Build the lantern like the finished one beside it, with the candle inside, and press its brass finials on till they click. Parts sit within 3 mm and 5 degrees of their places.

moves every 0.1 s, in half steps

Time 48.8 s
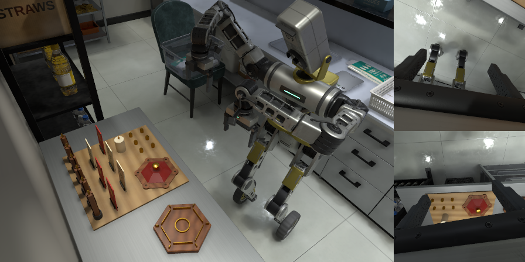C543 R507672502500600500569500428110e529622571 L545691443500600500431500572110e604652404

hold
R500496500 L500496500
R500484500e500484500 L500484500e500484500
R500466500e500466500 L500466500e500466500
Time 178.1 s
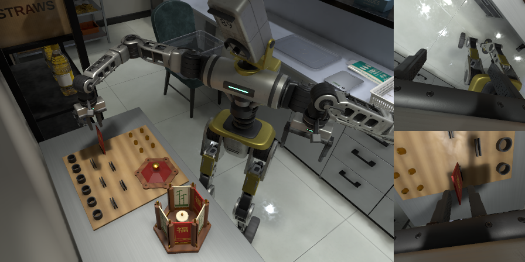C543 R398711474500600500417500444029e435647535 L588666402500600500412500548110e654638397

R487528518
R496514505
hold
hold
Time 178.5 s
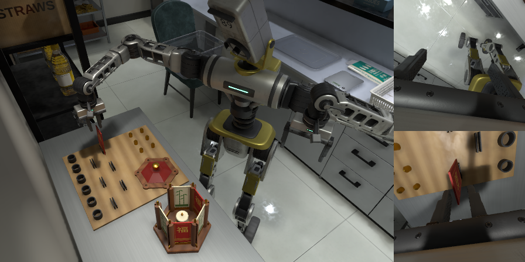C543 R397713475500600500417500444029e435647536 L588666402500600500412500548110e654638397

R501516498
R502532497
R501538498
R500534500
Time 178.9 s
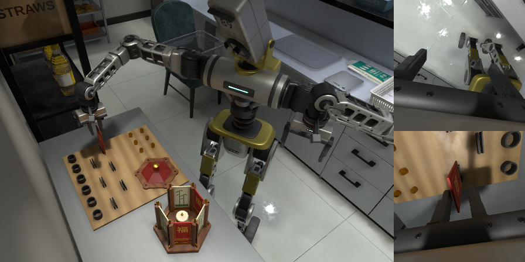C543 R397720475500600500417500444029e435647535 L588666402500600500412500548110e654638397

R502522501
hold
hold
R500500500500500500471
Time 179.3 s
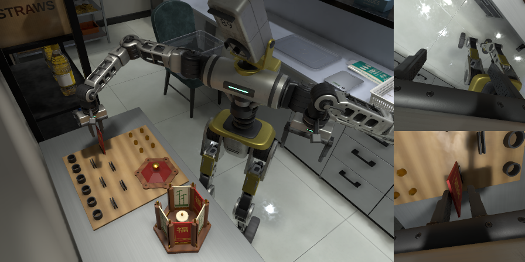C543 R397722475500600500417500444029e435647534 L588666402500600500412500548110e654638397

hold
hold
hold
R501498498
R501486498
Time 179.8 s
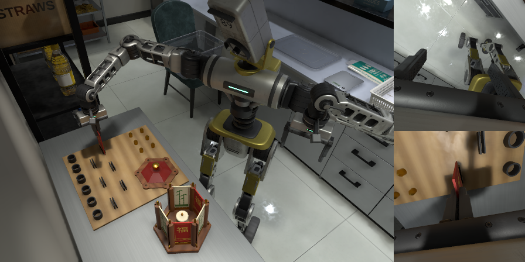C543 R397722475500600500417500444003e435647534 L588666402500600500412500548110e654638397

R498472499
R499452502
R502436497500502500500e507504508
R518432483500508500500e503504500
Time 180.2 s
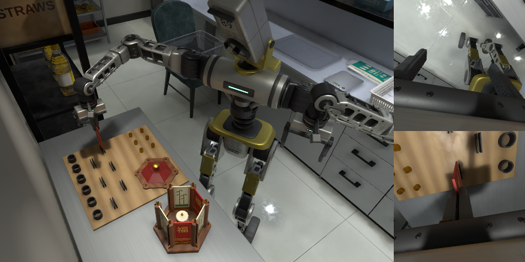C543 R398712475500600500417500445003e435647536 L588666402500600500412500548110e654639397

R535434463500512500500e496498489
R549440447502518501500
R562444437501522498500
R569450431501524498500
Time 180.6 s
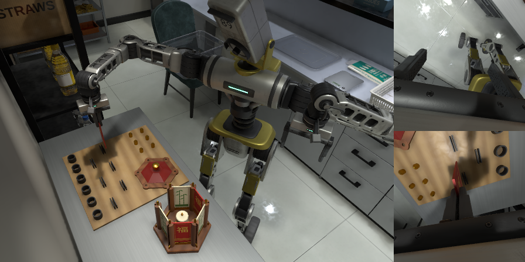C543 R407699464500600500410500456003e433646532 L588666402500600500412500548110e654639397

R568452429500524500500
R569456427500526500500e482476444
R572460427498526499500e483470440
R572462427498526499500e485468434
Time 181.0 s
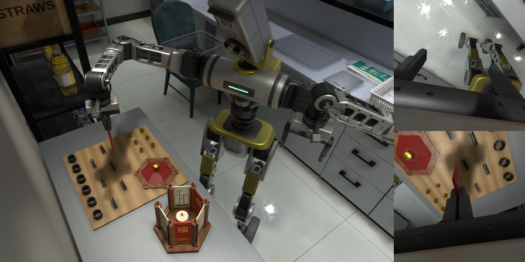C543 R422689448500600500404500473003e429641520 L588666402500600500412500548110e654638397

R572464427500526500500e488466426
R570464425500526500500
R572466424498528499500
R573468425498528499500
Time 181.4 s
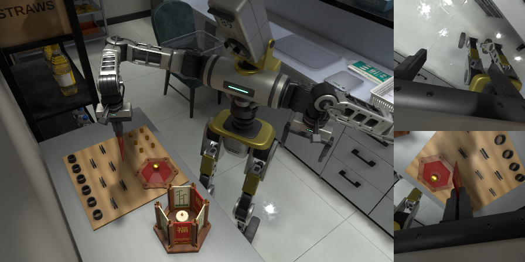C543 R438681432500600500400500493003e426634503 L588666402500600500412500548110e654638397

R573470425500526500500
R573472425500526500500e519462407
R574474423498528499500e527462410
R574474423498528499500
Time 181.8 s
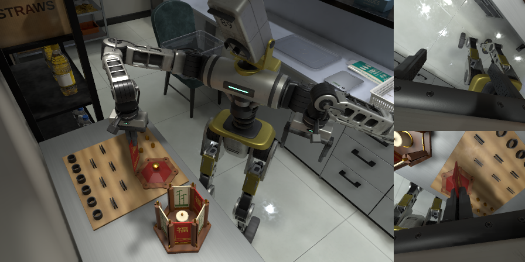C543 R451676417500600501401500510003e430626483 L588666402500600500412500548110e654638397

R574478423498528499500
R573482422500528500500
R574488423500526500500
R571498428500524500500
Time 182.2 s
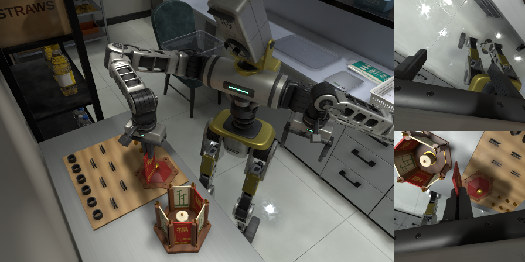C543 R469671398500600501406500533003e439621463 L587666402500600500412500548110e654639397

R559506437498522499500
R538516459498514499500
R520520480497508500500
R505514494
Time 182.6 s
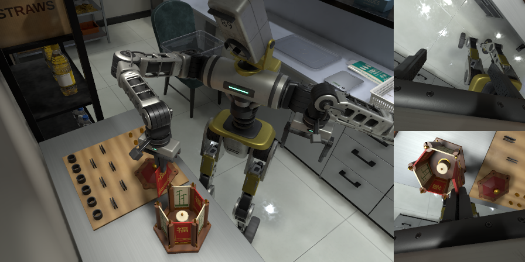C543 R478673388500600500410500543003e446622453 L588666402500600500412500548110e654639397

R501504498500500500500
R500500500
hold
R499502502
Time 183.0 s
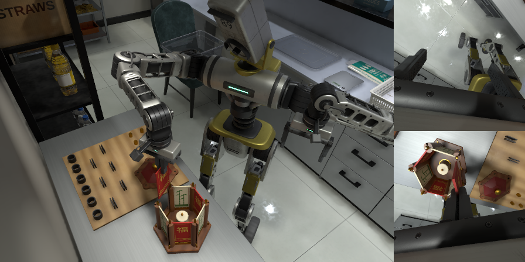C543 R479674388500600500410500544003e446622452 L588666402500600500412500548110e654639397

R499510502
R499520502
R499526502500502500500
R499526502
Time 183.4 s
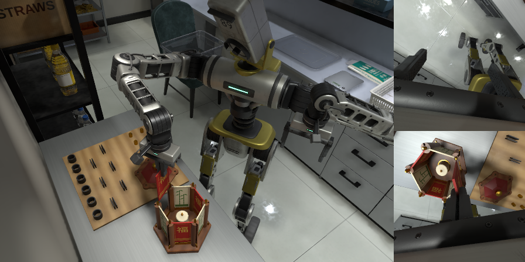C543 R478679388500600500411500545003e446624452 L588666402500600500412500548110e654639397

R500524500e500504497
R500522500
R500514500
hold
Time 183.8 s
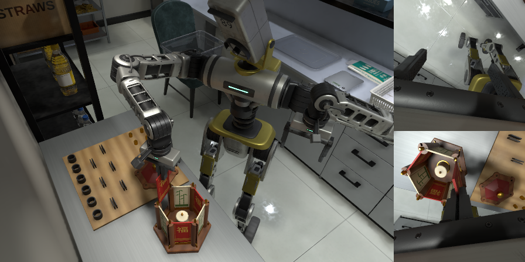C543 R478683388500600500411500545003e445625452 L588666402500600500412500548110e654638397

hold
hold
R500510500500500500509
R500526500
R500550500500500500509
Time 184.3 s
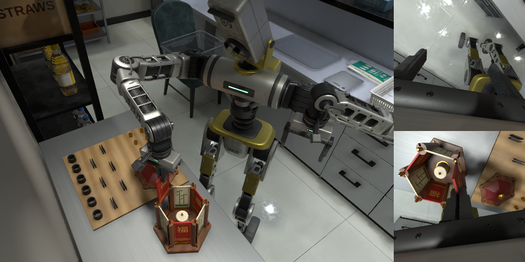C543 R478686388500600500411500545003e445626452 L588666402500600500412500548110e654638397

R500570500500500500509
R502582501500500500509
R502586501
R500582500500500500509
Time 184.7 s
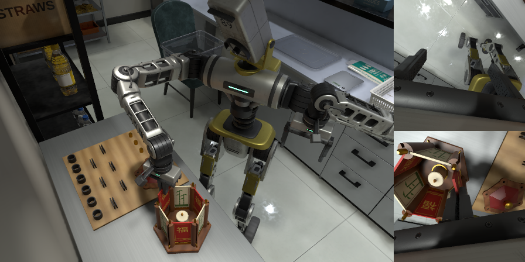C543 R478704388500600500411500545003e444634450 L588666402500600500412500548110e654638397

R500572500
R500552500
R500532500
hold
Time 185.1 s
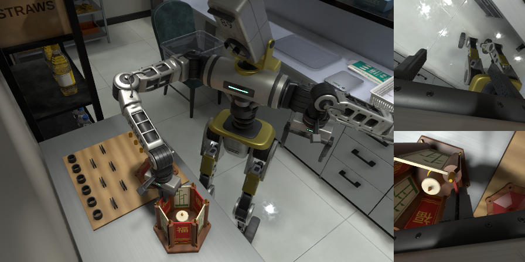C543 R478714388500600500411500545004e444640449 L588666402500600500412500548110e654638397

R500504500
R500500500500500500509
hold
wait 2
R500500500500500500521
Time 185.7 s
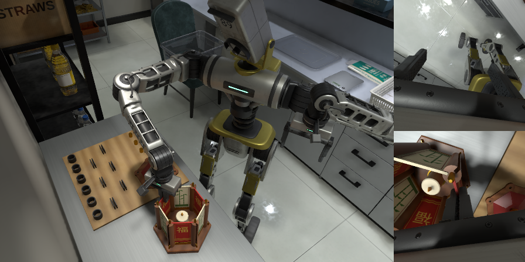C543 R478714388500600500411500545018e444640449 L588666402500600500412500548110e654638397

hold
hold
hold
R500494500
R500484500
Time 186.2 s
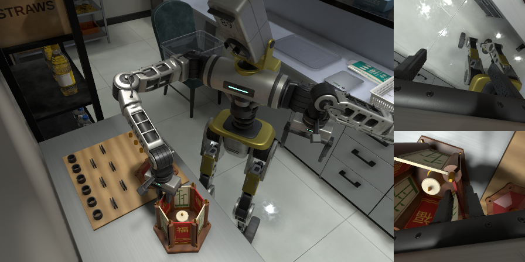C543 R478714388500600500411500545024e444640449 L588666402500600500412500548110e654638397

R500464500
R500440500e498462509
R496430512
R491436533
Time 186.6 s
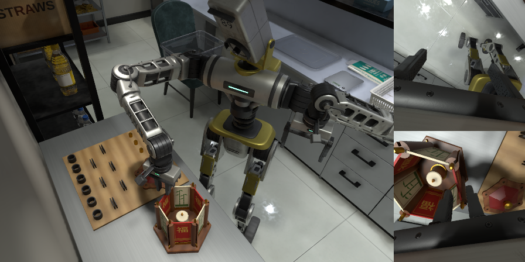C543 R478701390500600500411500545024e444634451 L588666402500600500412500548110e654638397

R483456557
R475484581
R471508593500500500531
R471524596
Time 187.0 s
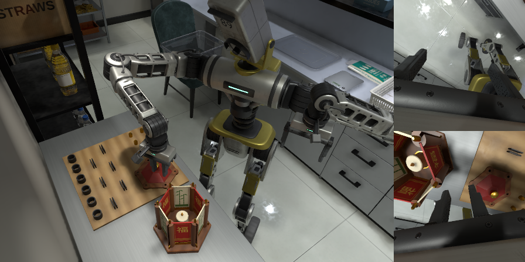C543 R473699408500600499411500545048e435631465 L588666402500600500412500548110e654638397

R474536593
R474544588
R474552585
R475558584
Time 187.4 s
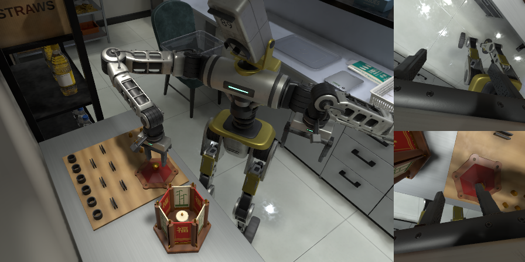C543 R468709427500600499411500545055e428636483 L588666402500600500412500548110e654638397

R477562578
R479568572
R482572561e495524546
R485574546e497524530
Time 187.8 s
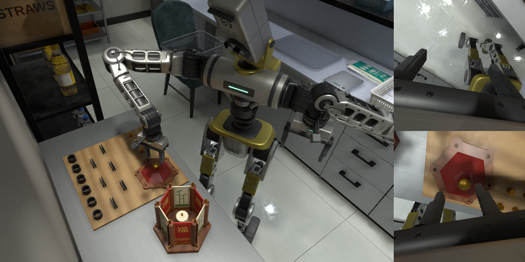C543 R464722440500600500411500545055e425642496 L587666402500600500412500548110e654638397

R491562528e500520510
R495542514e500516500
R498522503
R500510500
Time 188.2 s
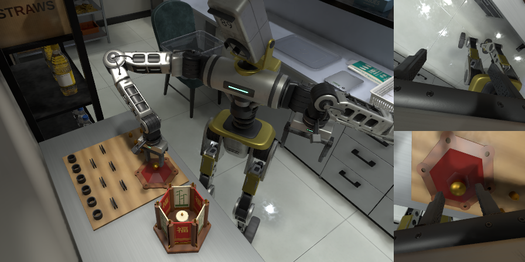C543 R463732444500600500411500545055e425646498 L588666402500600500412500548110e654638397

hold
hold
R501516498
R504532498
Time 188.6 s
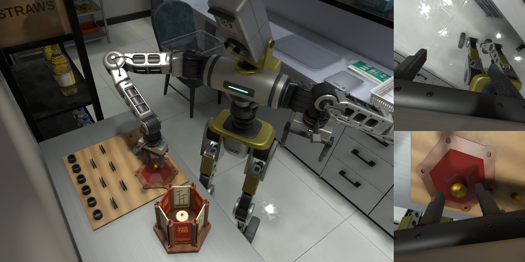C543 R463735444500600500411500545055e425646497 L588666402500600500412500548110e654638397

R503540500
R500536500
R500522500
hold
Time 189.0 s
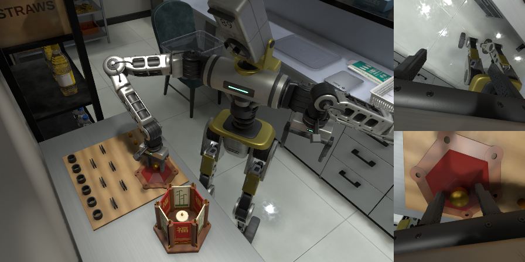C543 R463741444500600500411500545055e426649494 L587666402500600500412500548110e654638397

hold
R500500500500500500460
R500500500500500500460
R500500500500500500460
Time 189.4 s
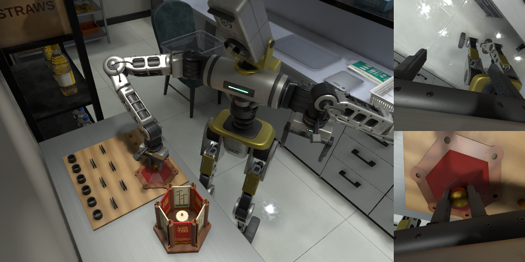C543 R463741444500600500411500545029e426649494 L588666402500600500412500548110e654638397

R502500501500500500490
R502498501500500500490
R500486500500500500490
R498470499
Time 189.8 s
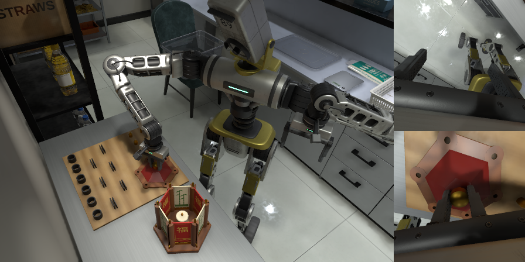C543 R463739444500600500411500545029e426649494 L587666402500600500412500548110e654638397

R500442497
R502416497
R506400489e501460516
R510396480e502456501
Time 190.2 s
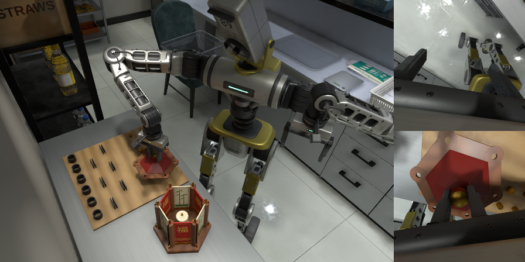C543 R464720442500600499411500545029e425643499 L588666402500600500412500548110e654639397

R515396469
R521398458
R527406447
R531416438
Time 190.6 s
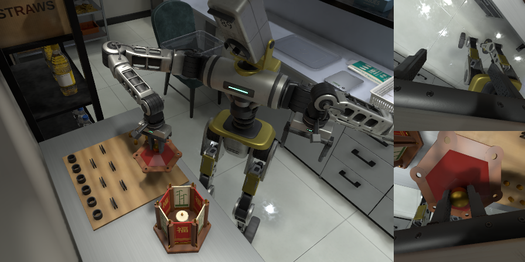C543 R469699433500600500411500545029e427634492 L587666402500600500412500548110e654639397

R537426427
R540434420e530456415
R544446413e538458411
R545458409e544472411
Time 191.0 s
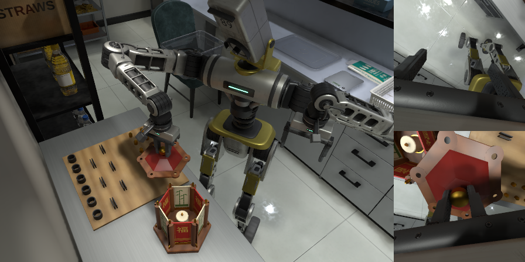C543 R478686415500600500411500545029e433625474 L588666402500600500412500548110e654638397

R548472406e551482411
R550484403e558488411
R548498401
R547510403
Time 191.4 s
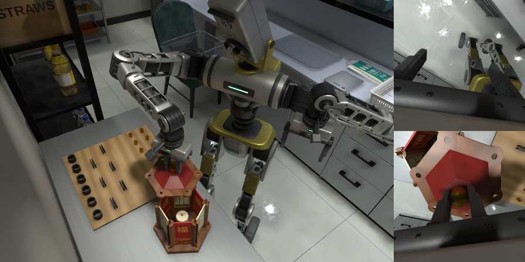C543 R488683393500600500411500545029e445622454 L588666402500600500412500548110e654638397

R542528414
R534540431
R519540457
R507532480
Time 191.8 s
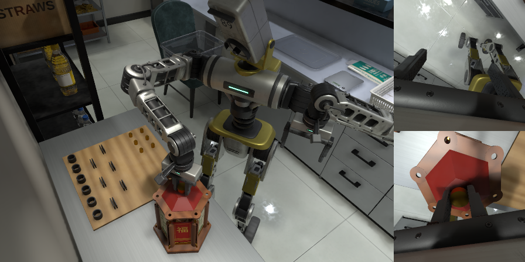C543 R494691380500600500411500545029e455627442 L588666402500600500412500548110e654638397

R499518494
hold
R499500502
hold
R500500500
R498504499
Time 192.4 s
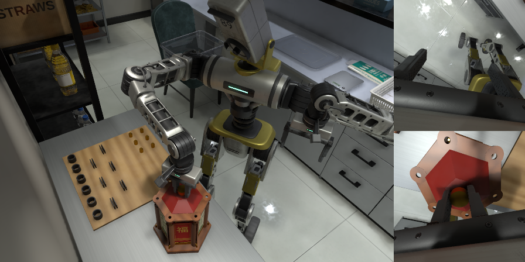C543 R494692380500600500411500545029e456629441 L588666402500600500412500548110e654639397

R497508500
R499516502
R500524500
R500530500
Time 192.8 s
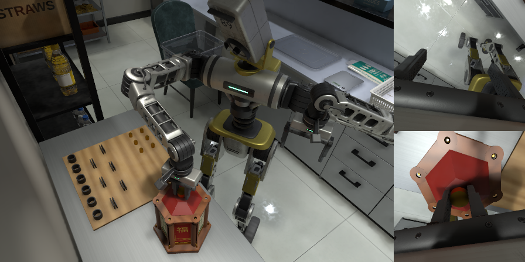C543 R494696380500600500411500545029e455631441 L588666402500600500412500548110e654639397

R500528500
R500516500
hold
hold
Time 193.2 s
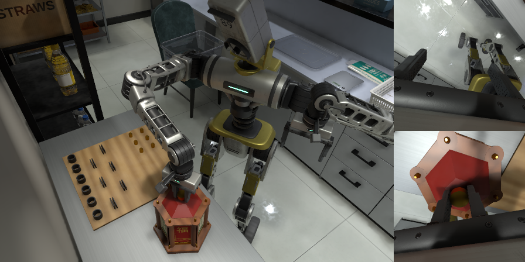C543 R494699380500600500411500545029e455632440 L588666402500600500412500548110e654638397

hold
R500506500500498500526
hold
R500502500500500500500
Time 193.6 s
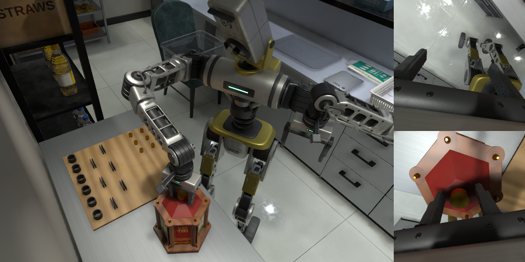C543 R494700380500600500410500544055e455633440 L588666402500600500412500548110e654639397

hold
hold
R500488500
R500472500
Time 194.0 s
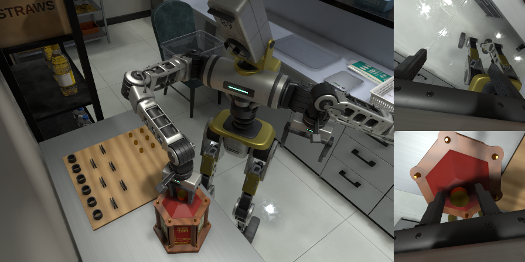C543 R494698380500600500410500544055e455632440 L588666402500600500412500548110e654639397

R500454500
R498444503
R487454520
R477474540
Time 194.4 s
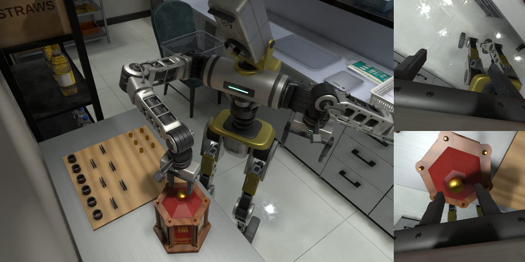C543 R492688383500600500410500544055e454627443 L588666402500600500412500548110e654639397

R462498564
R453514580
R449526589e436502572
R450532590502500501480e441506576
